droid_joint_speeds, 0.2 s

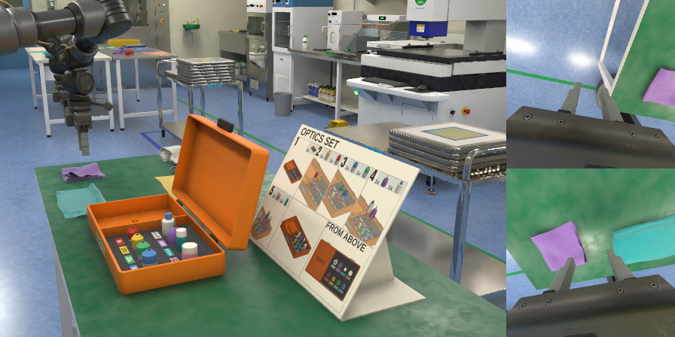R joints 99 5 -120 105 -59 1 31, 451 -62 110, 0 0 -100, -38 -92 0, 60. L joints 99 27 -119 87 -65 9 -52, 574 256 132, 0 0 -100, -37 -93 0, 36. Torso joints 785. Base. Camera -403 -1617 543, 69 67 -28, 69 -72 0

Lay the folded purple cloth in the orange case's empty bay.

[-0.13, -0.48, 0.06, -0.80, -0.04, 0.27, -0.20, 0.46, 0.00, 0.00, 0.00, 0.01, 0.00, 0.00, 0.00, 0.68, 0.000, 0.000, 0.000, 0.00]
